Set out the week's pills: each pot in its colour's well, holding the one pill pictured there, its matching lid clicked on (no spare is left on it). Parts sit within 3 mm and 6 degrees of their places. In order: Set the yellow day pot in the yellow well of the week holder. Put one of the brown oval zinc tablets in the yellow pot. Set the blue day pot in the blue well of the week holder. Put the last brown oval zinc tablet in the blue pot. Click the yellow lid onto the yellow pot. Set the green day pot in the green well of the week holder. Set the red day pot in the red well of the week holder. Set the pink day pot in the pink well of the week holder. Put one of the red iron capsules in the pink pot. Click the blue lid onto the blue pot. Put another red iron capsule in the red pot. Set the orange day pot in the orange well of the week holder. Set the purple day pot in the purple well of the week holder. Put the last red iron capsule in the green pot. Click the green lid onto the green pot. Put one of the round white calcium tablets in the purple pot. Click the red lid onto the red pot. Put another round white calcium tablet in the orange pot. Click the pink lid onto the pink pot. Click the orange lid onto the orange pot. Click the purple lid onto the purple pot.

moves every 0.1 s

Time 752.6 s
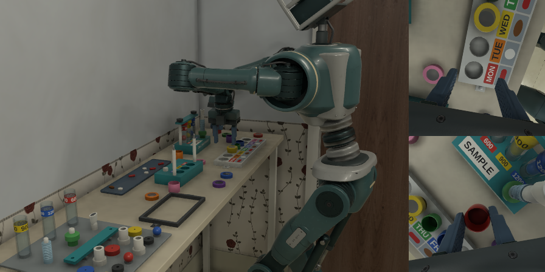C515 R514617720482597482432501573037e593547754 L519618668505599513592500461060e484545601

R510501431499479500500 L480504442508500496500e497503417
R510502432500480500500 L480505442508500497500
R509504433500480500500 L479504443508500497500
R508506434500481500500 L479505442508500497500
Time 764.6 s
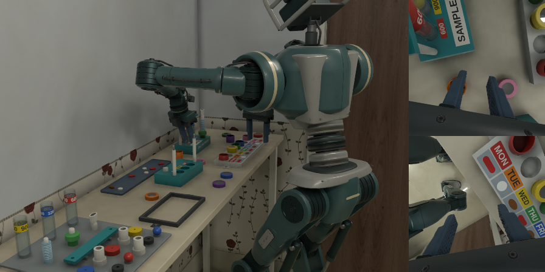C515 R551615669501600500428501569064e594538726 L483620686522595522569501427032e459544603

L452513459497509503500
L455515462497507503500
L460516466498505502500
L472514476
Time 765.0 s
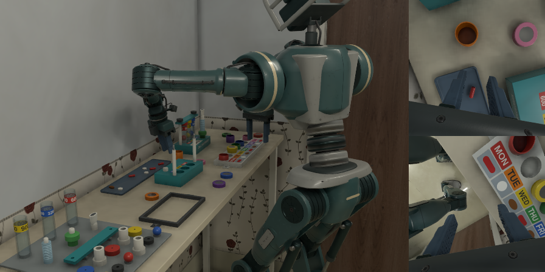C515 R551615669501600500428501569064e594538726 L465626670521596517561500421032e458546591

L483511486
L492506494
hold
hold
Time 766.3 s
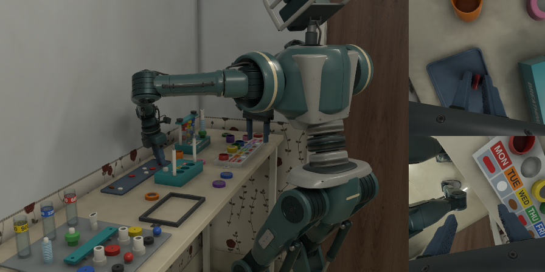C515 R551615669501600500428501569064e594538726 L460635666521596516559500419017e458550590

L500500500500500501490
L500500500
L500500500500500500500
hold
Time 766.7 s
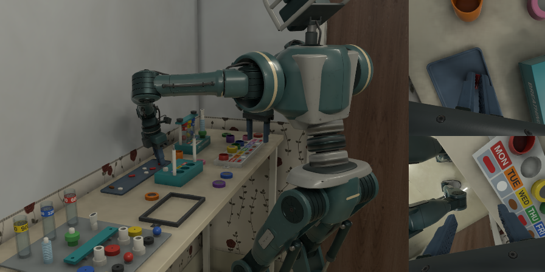C515 R551615669501600500428501569064e594538726 L460635666521597516559501419008e458550590

hold
hold
L500492500
L502483501
L511475509
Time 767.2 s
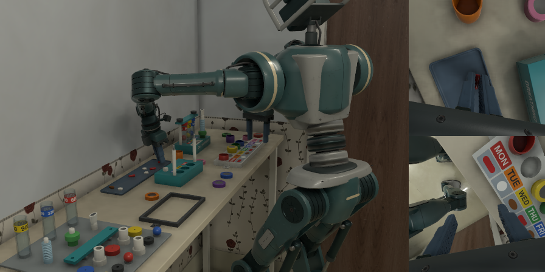C515 R551615669501600500428501569064e594538726 L460632666521597516559501419008e458549589

L522473519500499500500e500487512
L534476530500497500500e500487522
L542480537500494500500e502488532
L547486541500492500500e504490538
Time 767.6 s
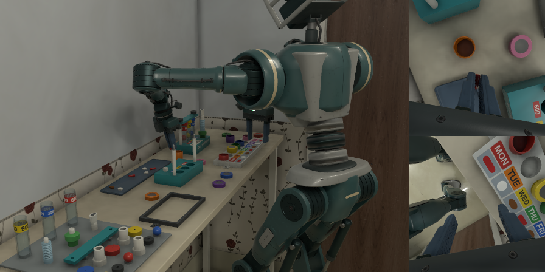C515 R551615669501600500428501569064e593537726 L473622677520596517562501422008e458544597

L548489542500490500500e507492543
L548490542500489500500e510492545
L548493542500489499500e514493548
L548495542501489499500
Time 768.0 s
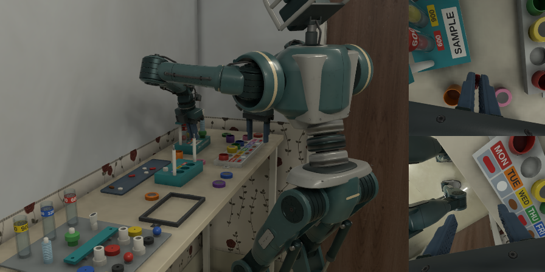C515 R551615669501600500428501569064e594538726 L494618694518597519573500432008e462541616

L548497542501489500500
L549500542500489500500
L548501542500489500500
L548503542500489500500
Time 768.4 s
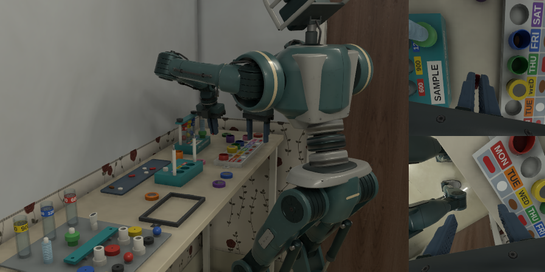C515 R551615669501600500428501569064e594538726 L514618712515597521583499444008e473540637

L548504542501489500500e539503544
L548505541501489500500e544506543
L547506541500490500500e547509538
L544508539500493500500e549513534
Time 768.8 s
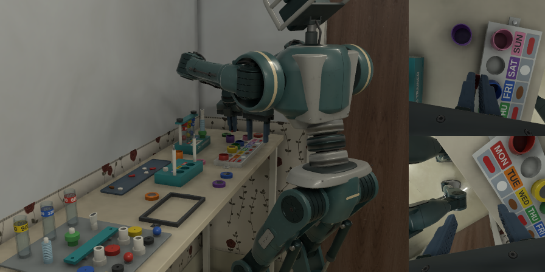C515 R551615669501600500428501569064e594538726 L534620729512597523591499457008e491543655

L540509535501496500500
L529508525501498500500
L517507515
L506504507
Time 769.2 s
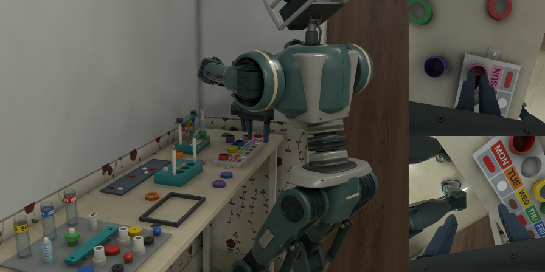C515 R551615669501600500428501569064e594537726 L547623740511597524592499461008e507549663

hold
hold
L499500500
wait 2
L500506500
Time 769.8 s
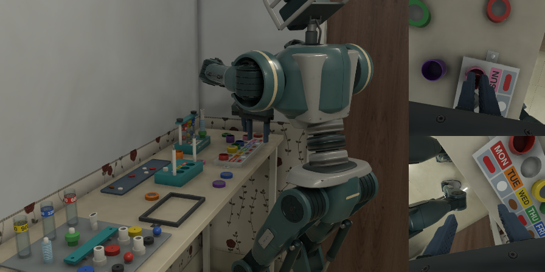C515 R551615669501600500428501569064e594537726 L548624740511596524592499461008e508549664

L500512500
L501511500
L500505500
hold
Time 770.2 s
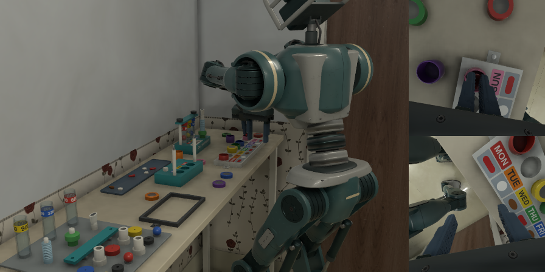C515 R551615669501600500428501569064e594537726 L548627740511596524592499461008e509551664

L500501500500500500509
hold
L500500500
hold
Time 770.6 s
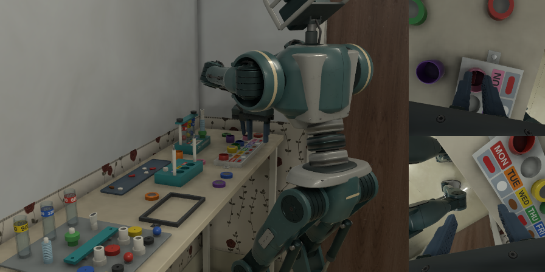C515 R551615669501600500428501569064e594537726 L548628740511596524592499461017e509552664

hold
hold
R494496494500503500500 L500492500
R488491487501508499500 L498483498
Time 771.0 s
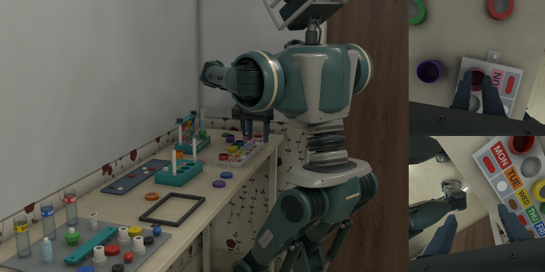C515 R550614669501600500429501570064e593537725 L548627740511596524592499461017e508551664

R483490480502521498500 L489477490
R481491477502534497500 L478476480500501500500
R481495476502541496500 L467480469499504501500
R482497477502544495500 L459485461498507501515
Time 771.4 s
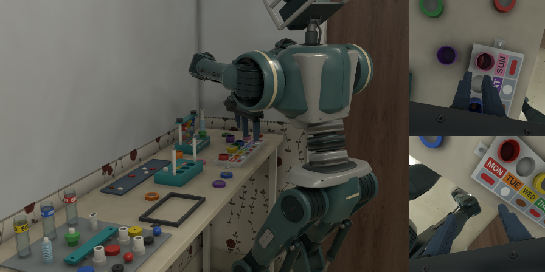C515 R542611660505600501464501593064e581536718 L540617733511597524591500459017e497543658

R482500478501544494500 L454490456496511501500
R482502478500544495500 L453493454496515502500
R483505478499544495500 L453496454495516502500
R483507477499544495500e485504484 L452498454495517503500e467493461
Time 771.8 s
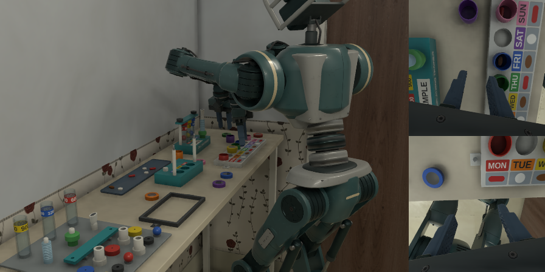C515 R535612651513599496527500596064e572538710 L521614714512598517582500443032e478538643

R483509478498544495500 L452499454496517503500e470493458
R483510479498544496500 L452501454496517503500
R483512479497544497500 L452504454496516503500
R482515479496543497500 L452505455496516504500
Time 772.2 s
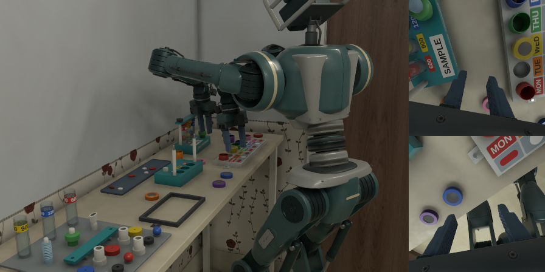C515 R528616642513598484579499562064e567541704 L500614696511599510566501425032e466537624

R482519479496541498500 L452507455496516504500
R482522480496537499500 L452509455496517504500e486503457
R485521484497525499500 L452511455497517504500e489502457
R490517490499511500500 L453513456498516504500e492503459
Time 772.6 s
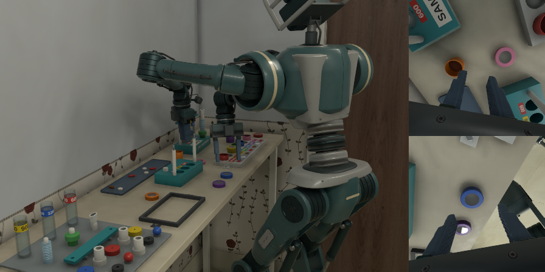C515 R521624634505597474599499516064e564546700 L480617677506600504546501411032e460538606

R495510495500503500500 L454515457498515504500
R499503498 L454517458498514504500
L457519460498510503500
L462519465499506502500
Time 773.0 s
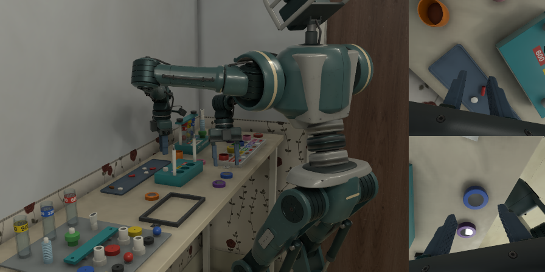C515 R519627632505597474599499513064e563548699 L461624660501600501529501404032e458542589

L473516475
L484512485500501501500
L493506494
L498502498
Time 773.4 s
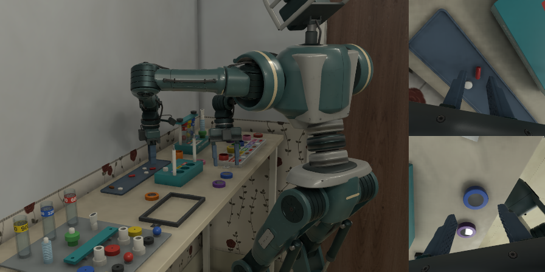C515 R519627632505597474599499513064e563548699 L453630653500600501526501403032e458544583

hold
hold
R501510501500500500492 L500502500500504500486
R501518501 L501504499500508500500
R501521500 L501508499500508500500
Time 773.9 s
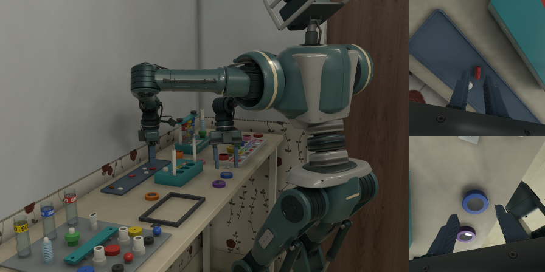C515 R520631633505597474599499513056e563550699 L453630652500600501521501402018e458545583

R500517500e501516500 L500511499500505500500
R500512500e502517502 L500512500e498501506
R500507500500500501477e503513503 L500511500
R500504500e502507502 L500507500500500500500
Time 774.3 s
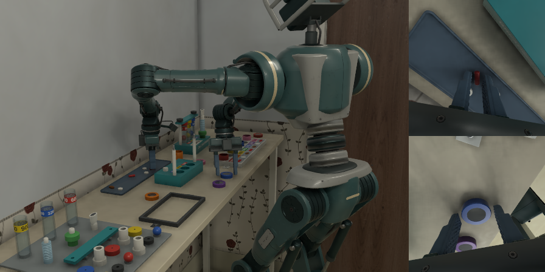C515 R520636633504597474599499513047e563556699 L453635652500600501516501401018e458545585

L500504499
L500502500
hold
hold
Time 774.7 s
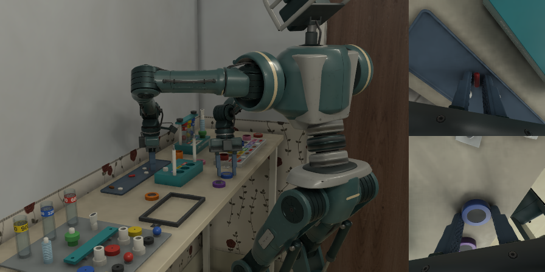C515 R520636633504597474599499513042e564556699 L453636652500600501516501401018e458546585

L500500500500500500490
hold
hold
hold
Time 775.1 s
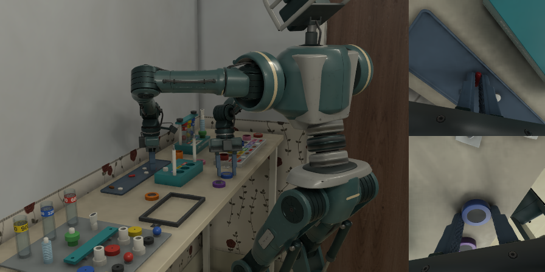C515 R520636633504597474599499513042e564556699 L453636652500600501516501401008e458546585

hold
L500500500500500500497
hold
hold
R500492500
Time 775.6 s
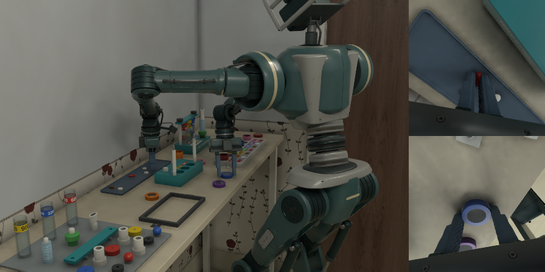C515 R520636633504597474599499513042e564556699 L453636652500600501516501401007e458546585

R500483502 L500499500
R502473513500501500500 L500492500
R506467526500502499500 L502484501
R509468542500506499500 L511475504500498500500
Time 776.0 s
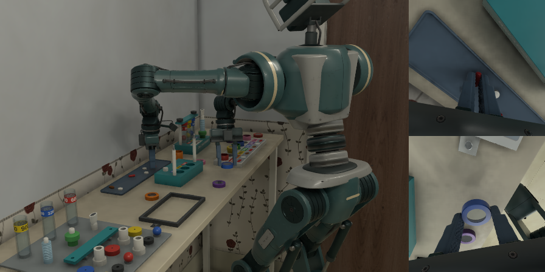C515 R521626638504597475599499512042e567550704 L453633652500600501516501401007e458545584

R510473551500509500500 L523470508500495500500
R511479558500512500500 L537470513500487500500
R512484559500513500500 L547473516500479500500e500486514
R512489560500513500500 L554480518500473500500e500486523
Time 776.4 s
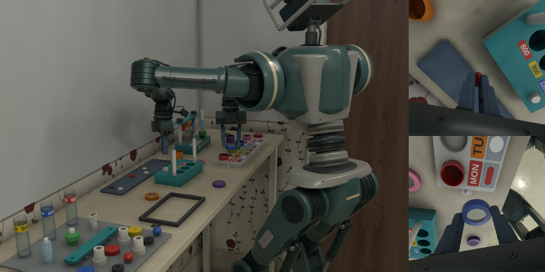C515 R526617661499597474600500496042e582543719 L467621657500600501533501406007e458541586

R512493561500513500500 L557487517500470500500e500490528
R512498562500513499500 L558496517500468499500e502493536
R512501562500513499500 L558503517500468499500
R513505562500513500500 L557509516500468499500
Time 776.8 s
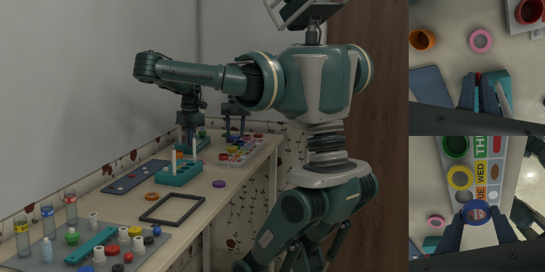C515 R531615686495597474597499477042e599542729 L491618663500600501570500429007e459537600

R512507561500513500500 L557511515500470499500
R511509557500510500500 L554512514500475499500
R510510551501507500500 L547511512500482500500
R508510537 L534508509500489500500
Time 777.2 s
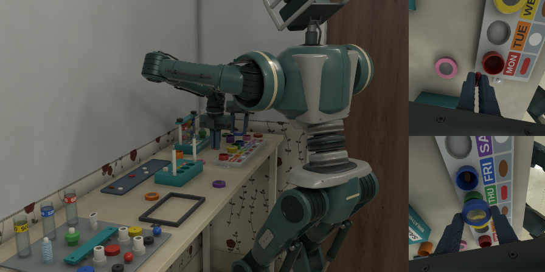C515 R536619710491596475593499463042e612545733 L514623669501600500590499457007e464540620

R505508522 L521505505e509500521
R502505509 L509502503e504498509
L503500501
hold
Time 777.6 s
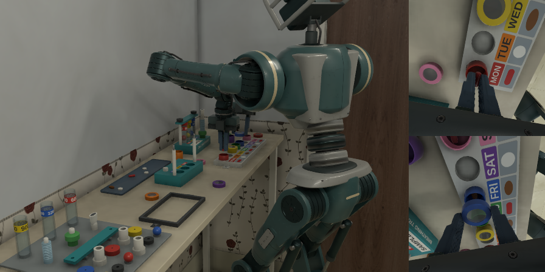C515 R538621716491597476593499462042e614546733 L519624670501600500592499461007e466540625

hold
R499505500 L499506500
R499511500 L499512499
R500514500 L500511499
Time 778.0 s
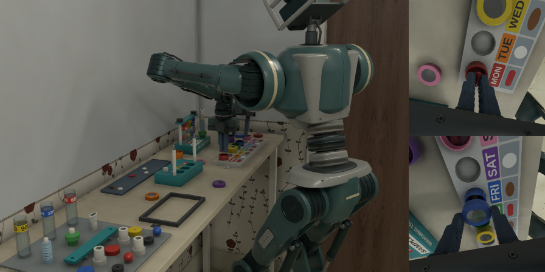C515 R538623716491597476593499462042e613547733 L519626670501600500592499461007e466541625

R500512500 L500505500
R500510500
R500510500 L500500500500500500509
R500508500
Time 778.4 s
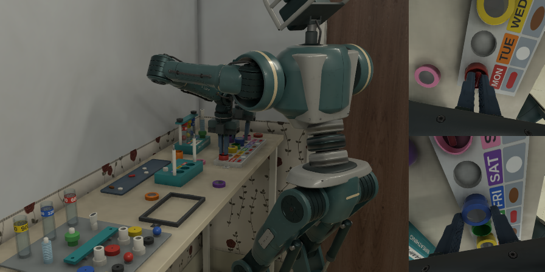C515 R538628716491597476593499462042e612550733 L519628670501600500592499461013e466542626

R499506500
R499503500
hold
hold
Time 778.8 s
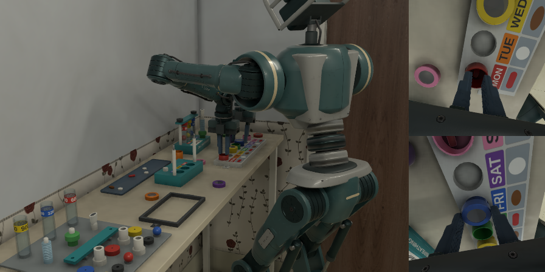C515 R537629716491597476593499462042e612550733 L519628670501600500592499461016e466542626

R501502500 L500499500
R501505500 L499491500
R501510500 L497481501500499500500
R501513500 L488475505500497500500
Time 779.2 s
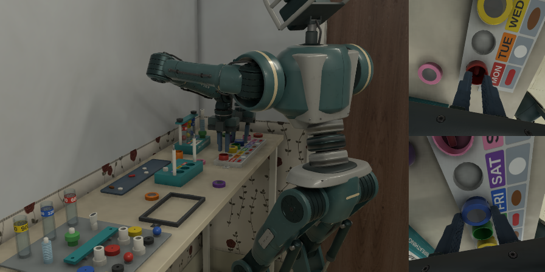C515 R537629716490597476593500462042e612551733 L519624670501600500592499461016e466540625

R501515500 L476475510500493500540
R500515500 L459482516500482500540
R501514500 L446490521500470500538
R501509500 L439500524500464500500e495500486
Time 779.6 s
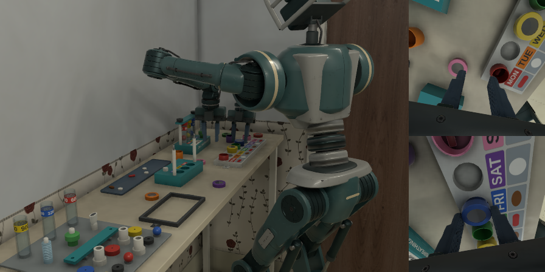C515 R537630716490597476593500462042e612551733 L504616676500600501599500485040e463537617

R501503500500500500511 L438507525500463500500
R500501500 L443514523500467500500
R499497499 L450517519500473500500
L465517513500484500500
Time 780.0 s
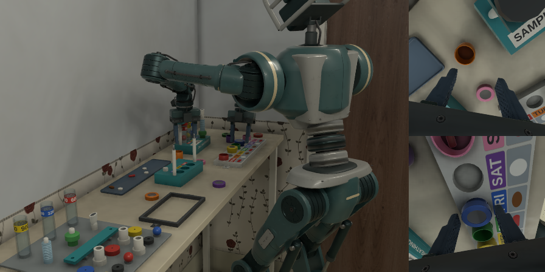C515 R537630716491597476593500462053e612551733 L480621686501600501595499532060e462540616

L480514508500494501500
L492509504500499501500
hold
hold
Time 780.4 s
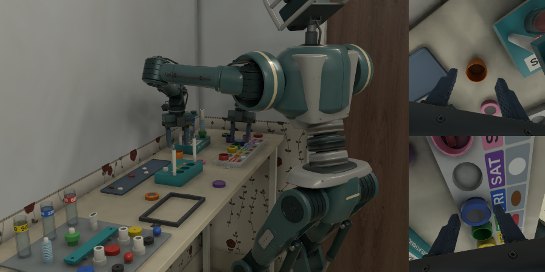C515 R538630715490597476593500462053e612551733 L475625688501600500593499538060e463543618

hold
R500491501 L500508499500500500492
R500482502 L500516499
R497475509501500499500 L500519499
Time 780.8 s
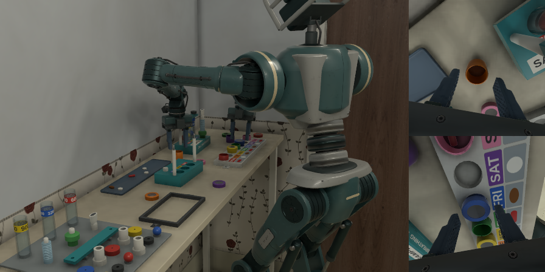C515 R537626716490597476593500462053e613549733 L475628688501600500593499538052e463545619

R495476519503500498506 L500517500
R490484537508501496500 L500512501
R487494551513501494500 L500508500500500500483
R486505557515500494500 L500504501
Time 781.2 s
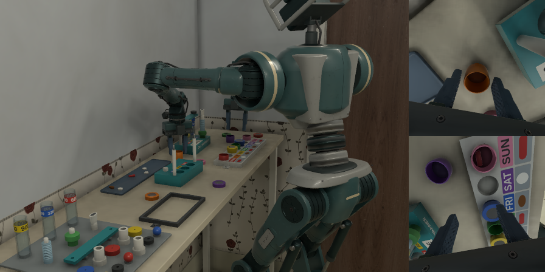C515 R534619730496599486592499461059e608545732 L475633688501600500593499538043e463547620

R488512552514500495500
R492515537509500497500
R495513522504500498500
R498508510 L501501500501500500496
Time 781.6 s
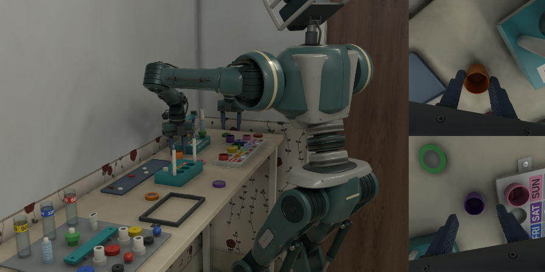C515 R530624746501600499592498462059e599548729 L475633688501600500593499538037e463547620

R499504503
L500501499500500500500
hold
R500501500500500500492 L500499500
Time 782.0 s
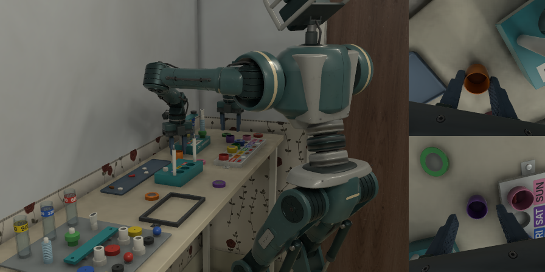C515 R530625747501600499592498462059e598548729 L475633688501600501593499538037e463547620

R499508499 L500491500
R499516498 L503481500500501500500
R499519498 L513473499500504500500e500482498
R500517499 L526470497500508500500
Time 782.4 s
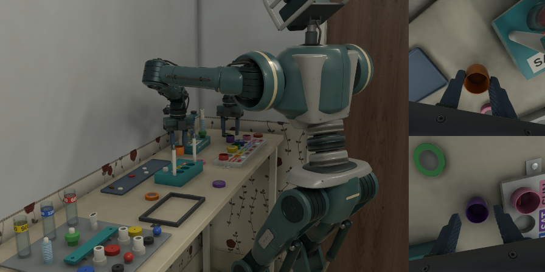C515 R530630746502600499592498461051e597551728 L477627687501600501593499536037e463544619

R500512500 L544474496500519500500
R500508499501500501483 L557482494500530500500
R500504500 L564491493500536500500
R501502500500500500500 L565498493500536500500
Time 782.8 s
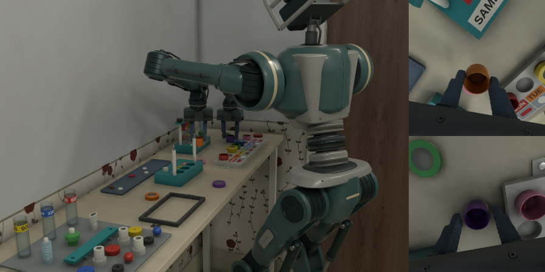C515 R530634746501600500592499461043e597553728 L498619685500600501600500499037e465538622

L563504494500532500500
R500500500 L556508494499526499500
L541509495499516499500
R500500500500500500496 L524508497
